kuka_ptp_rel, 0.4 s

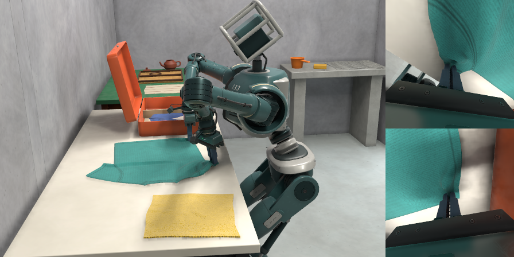R joints 110 53 -118 139 -90 74 81, 297 -185 17, 0 0 -100, 2 -100 0, 4. L joints 118 35 -123 144 -80 54 130, 218 104 20, -16 -12 -98, 54 -84 1, 4. Torso joints 255. Base. Camera 370 1760 688, -4 -95 -31, -100 5 -3

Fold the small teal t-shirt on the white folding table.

R: PTP_REL {A1 0.25, A2 1.97, A3 -0.53, A4 3.53, A5 -1.84, A6 0.81, A7 2.89}
R: GRIP(3.9)
L: GRIP(1.9)
